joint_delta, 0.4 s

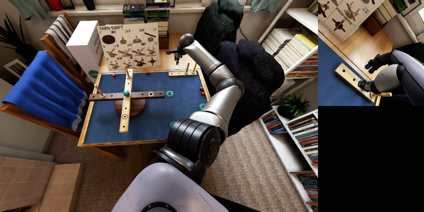R joints 145 106 45 83 55 67 -144, 391 -619 176, 0 1 -100, 63 -78 -1, 26, tips 12 20 105, 20 59 106, 6 59 105, -8 34 55. Torso joints 750. Base. Head -52 59. Camera 92 -56 667, 32 -40 -86, -78 -62 0

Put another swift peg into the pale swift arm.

R509433396270576377482501t500500500i500500500m500500500r500500500 B500500500 E500500
